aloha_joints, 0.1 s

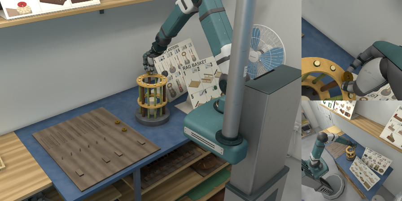R joints 8 29 108 6 0, 637 -66 1100, 0 0 -100, 99 -14 0, 9, tips 12 30 125, 18 64 125, 7 44 69. Torso joints 778. Base. Camera -541 906 1764, 67 -56 -48, -65 -76 -2
[0.140, 0.503, 1.882, 0.112, -0.003, 0.10, 0.012, 0.030, 0.125, 0.018, 0.064, 0.125, 0.007, 0.044, 0.069, 0.778, 0.000, 0.000, 0.000]

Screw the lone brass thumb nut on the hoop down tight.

[0.140, 0.502, 1.883, 0.113, -0.003, 0.00, 0.015, 0.029, 0.125, 0.015, 0.065, 0.125, 0.007, 0.044, 0.069, 0.778, 0.000, 0.000, 0.000]
